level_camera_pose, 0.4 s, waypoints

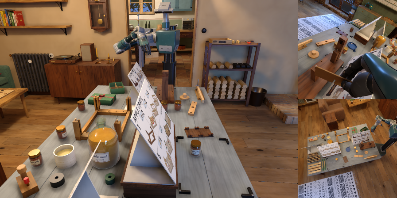R -3 320 1721, 27 96 -2, 14 -6 -99, 0, tips 15 40 124, 23 53 125, 6 53 125, -10 43 56, -22 42 51. Base. Camera 656, -1 40 92, 100 1 0
R499580680527596498514494401000t500500500i500500500m500500500r500500500l500500500 B500500500

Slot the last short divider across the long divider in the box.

R464576681522597496514493401000t502513495i498493497m500495497l501500501
